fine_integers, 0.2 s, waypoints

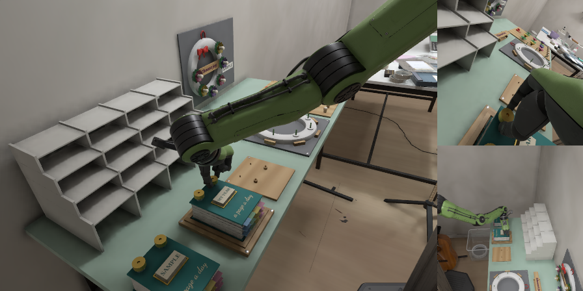R 370 -553 80, -3 -8 -100, -93 -36 6, 11, tips 16 28 124, 15 64 126, 7 45 63, -10 43 56. Base. Camera 719 -131 518, -56 -64 -53, -73 68 -5
37008,-55277,7985,25168,-17286,304,1146,1606,2774,12438,1502,6374,12581,691,4466,6306,-992,4252,5601,0,0,0

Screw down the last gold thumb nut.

36993,-55344,7994,28818,-11877,-781,1429,1506,2474,12438,1502,6674,12581,680,4411,6330,-988,4176,5638,1,-2,-6
